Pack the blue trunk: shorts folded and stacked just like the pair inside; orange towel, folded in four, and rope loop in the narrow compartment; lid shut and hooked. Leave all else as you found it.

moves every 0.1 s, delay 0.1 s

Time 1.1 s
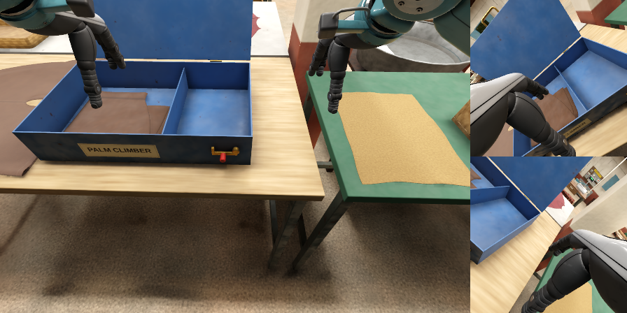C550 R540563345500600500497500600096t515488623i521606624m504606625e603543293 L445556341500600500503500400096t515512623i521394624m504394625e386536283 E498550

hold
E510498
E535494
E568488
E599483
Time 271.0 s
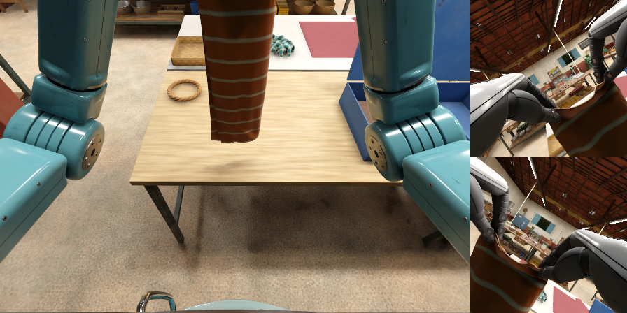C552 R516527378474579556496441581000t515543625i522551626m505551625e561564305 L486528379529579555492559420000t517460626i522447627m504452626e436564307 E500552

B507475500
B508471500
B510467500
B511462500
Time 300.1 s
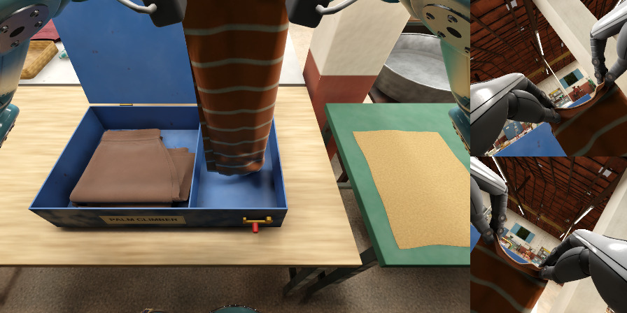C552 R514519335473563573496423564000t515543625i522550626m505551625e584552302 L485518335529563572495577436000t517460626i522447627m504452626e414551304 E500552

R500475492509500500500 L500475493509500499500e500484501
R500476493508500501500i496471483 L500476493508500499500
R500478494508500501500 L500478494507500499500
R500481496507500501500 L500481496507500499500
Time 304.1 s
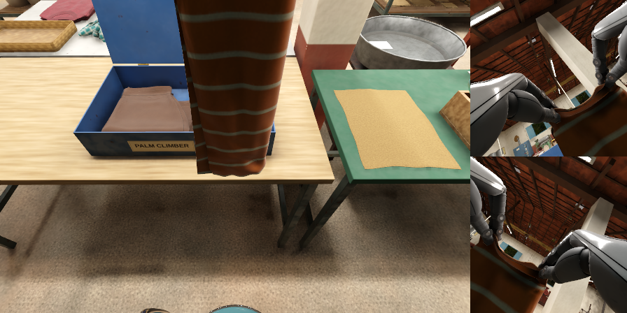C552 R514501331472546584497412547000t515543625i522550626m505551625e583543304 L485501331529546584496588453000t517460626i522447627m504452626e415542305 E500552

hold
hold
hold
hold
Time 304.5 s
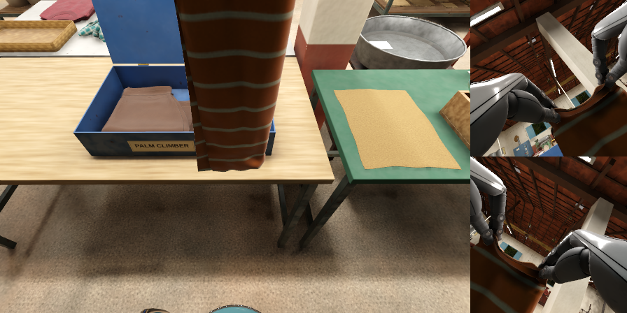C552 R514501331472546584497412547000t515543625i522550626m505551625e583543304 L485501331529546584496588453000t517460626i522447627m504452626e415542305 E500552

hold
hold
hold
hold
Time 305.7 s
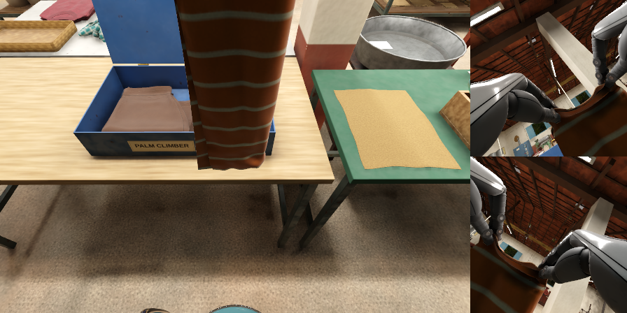C552 R514501331472546584497412547000t515543625i522550626m505551625e583543304 L485501331529546584496588453000t517460626i522447627m504452626e415542305 E500552

hold
hold
hold
hold
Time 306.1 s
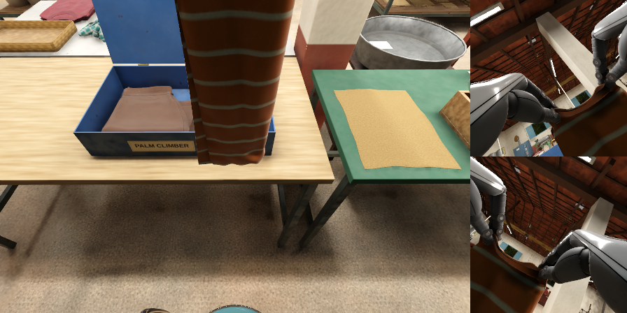C552 R514501331472546584497412547000t515543625i522550626m505551625e583543304 L485501331529546584496588453000t517460626i522447627m504452626e415542305 E500552

hold
hold
hold
hold
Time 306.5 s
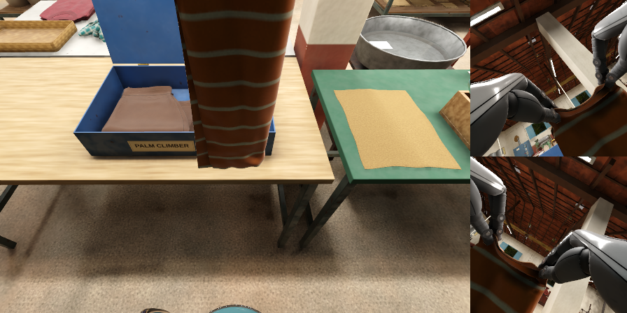C552 R514501331472546584497412547000t515543625i522550626m505551625e583543304 L485501331529546584496588453000t517460626i522447627m504452626e415542305 E500552

hold
hold
R500504500499500500500 L500504500499500500500
R500509500497500500500 L500509500497500500500
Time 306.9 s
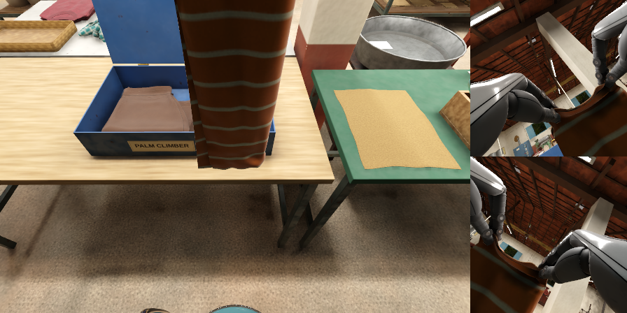C552 R514501331472546584497412547000t515543625i522550626m505551625e583543304 L485501331529546584496588453000t517460626i522447627m504452626e415542305 E500552

R500515500495500500500 L500515500494500500500
R500519501493500499500 L501520500493500501500
R500524501491500499500 L501524501491500501500
R501527501490500499500 L501527501490500501500
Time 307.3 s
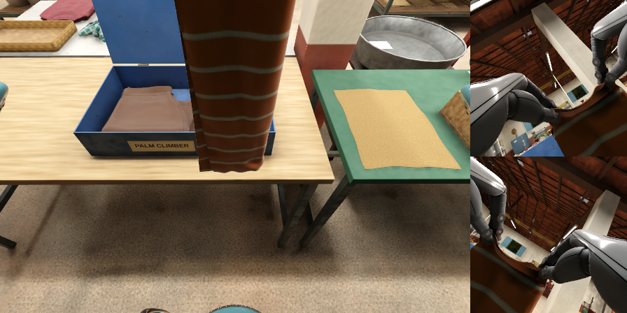C552 R515508331473553580496416554000t515543625i522550626m505551625e583546304 L485508331529553580496584446000t517460626i522447627m504452626e415545305 E500552

R501529500489500499500 L500529501490500501500
R500529501489500499500 L500529500490500501500
R500529501490500500500e502512498 L500529501489500501500e498512497
R500529500490500500500 L501529501489500501500e498512498
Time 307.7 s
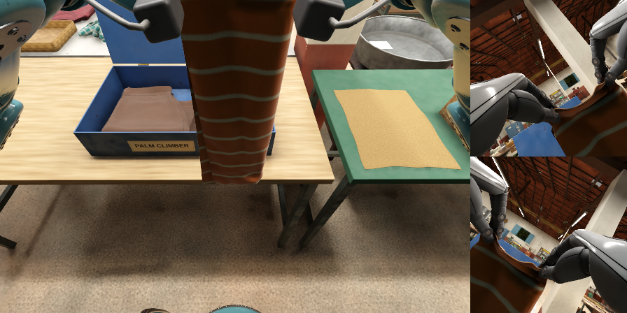C552 R515521331473565571496425566000t515543625i522550626m505551625e583551303 L485521331528565571495575434000t517460626i522447627m504452626e416551305 E500552

R500529500490500499500 L500530501490500501500e498513496
R500529501490500499500 L500530500490500501500
R500530501490500499500 L499530500491500500500
R500531500491500499500 L500530500491500500500
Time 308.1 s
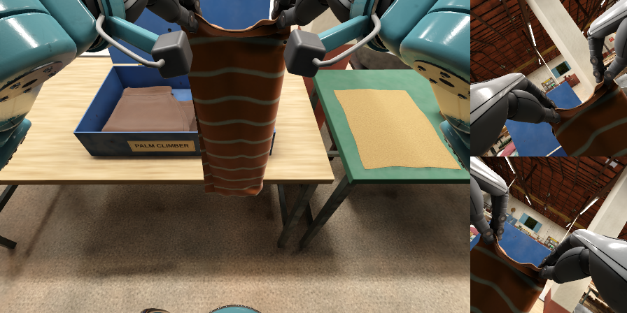C552 R515533331473574561495435576000t515543625i522550626m505551625e584557301 L485534331527575561494564424000t517460626i522447626m504452626e415556304 E500552

R500531500491500499500 L500530500491500501500
R500530499491501499500 L500530499491500501500
R500530499491501499500 L500530499491500501500
R500530499491500500500 L500530499491500501500
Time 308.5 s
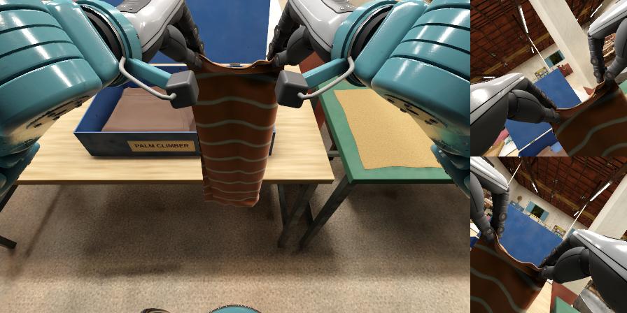C552 R515547330475582551495446584000t515543625i522550626m505551625e585565299 L485547330527582550493554416000t517460626i522447626m504452626e414564301 E500552

R500530499491500500500 L500531499491500501500
R500530499492500499500e506513491 L501531499492499500500e494514491
R500531499492500499500e507512491 L500530499492499500500
R500531499491500499500 L500530499491500501500
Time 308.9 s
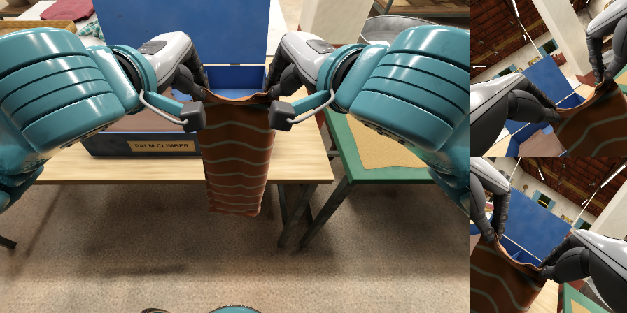C552 R515560329475588541494457590000t515543625i522550626m505551625e586571295 L485560329526588540493543410000t517460626i522447626m504452626e412571297 E500552

R500531498491500500500 L500531498491501501500
R500530499492500500500 L500531499492500501500
R500530498493500500500 L500531499493500501500
R500531498494500499500 L500530499494500500500
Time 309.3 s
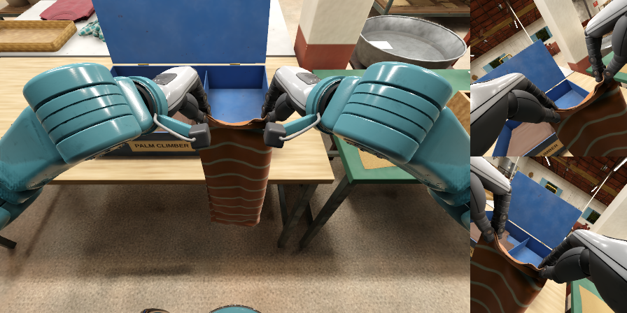C552 R515573328475592530494468595000t515544625i522551626m505551625e588577291 L485573328524592529492532405000t517459626i522447626m504452626e410577293 E500552

R500531499494500499500 L500530498494500500500
R500531499494500500500 L500531498494500500500
R500531498494500500500 L500531498494500501500e493509489
R500530498494500500500 L499530498494500501500
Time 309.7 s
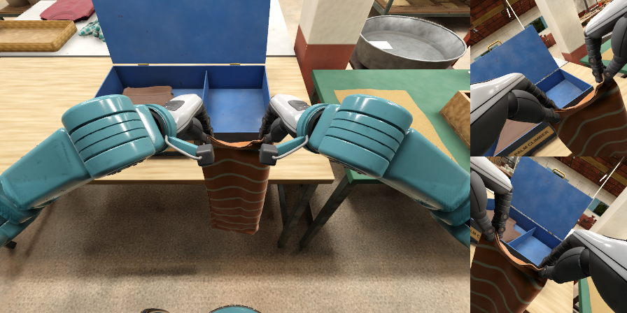C552 R515586327476595521494477597000t515544624i522551626m505551625e590583285 L485586327524595521492523403000t517459626i522447626m504452626e408583288 E500552

R500527498494500499500e505506491 L500527498494500500500
R500524498495500499500e504505493 L500524499495500500500
R500518499496500500500 L500518499496500500500
R500513499497500500500 L500513499
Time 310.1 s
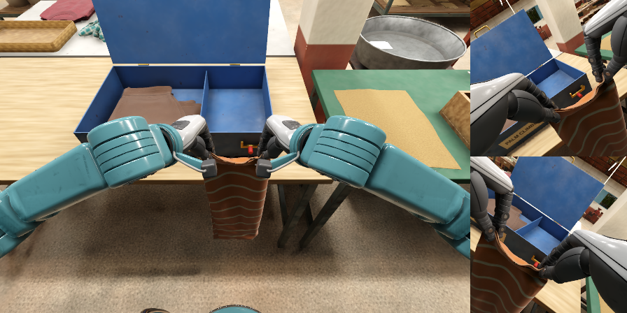C552 R515597326477596514494484599000t515544624i522551626m505551625e592586281 L485597327524596513492516402000t517459626i522447626m504452626e406586284 E500552

R500506500 L500507499499500500500
hold
hold
hold
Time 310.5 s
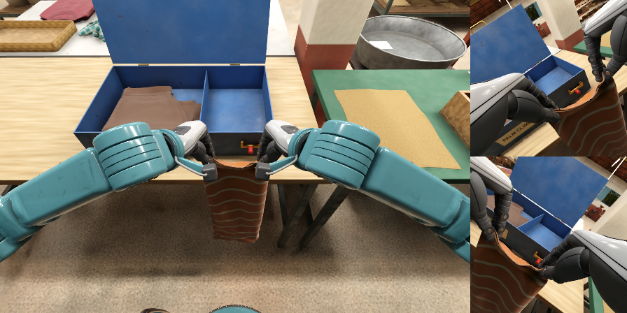C552 R515600326477597512493486599000t515544624i522551626m505551625e593588280 L485600326524596512492514401000t517459626i522447626m504452626e405587282 E500552

hold
B503500500
B513500500
B526500500
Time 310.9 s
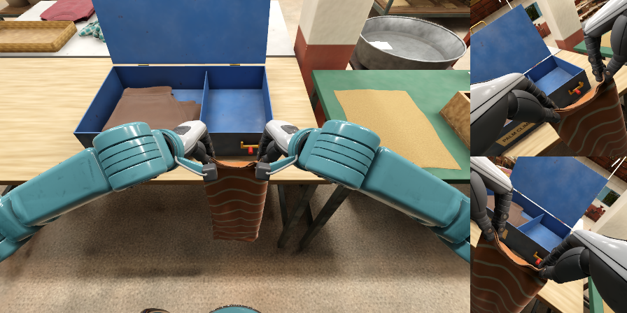C552 R515600326477597512493486599000t515544624i522551626m505551625e593588280 L485600326523596512492514401000t517459626i522447626m504452626e405587282 E500552

R500502503 L500501503499500500500 B539500500
B550500499
B557500499
B560500500
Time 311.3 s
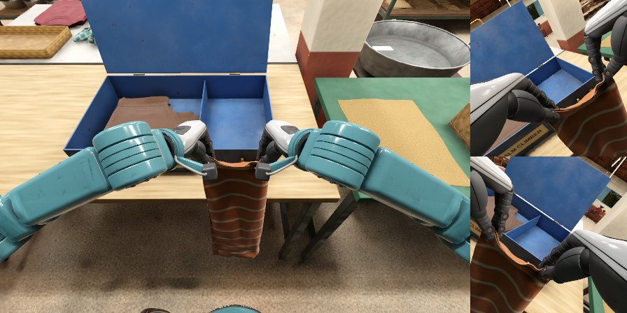C552 R515600326477597512493486599000t515544624i522551626m505551625e593588277 L485600326523596512492514401000t517459626i522447626m504452626e405587280 E500552

B561500500
L500500500 B558500499
B551500499
B542500500
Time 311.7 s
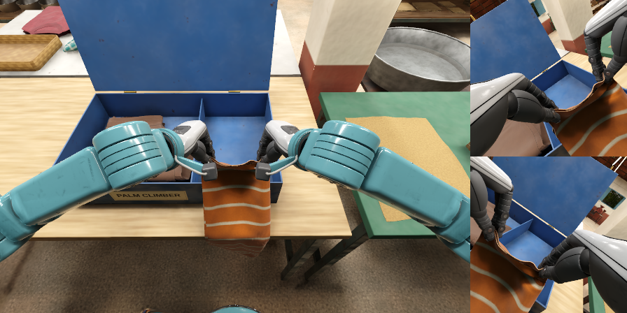C552 R515600326477597512493486599000t515544624i522551626m505551625e593588277 L485600326523597511492514401000t517459626i522447626m504452626e405587279 E500552

B531500500
R500499498 B517500500
hold
hold
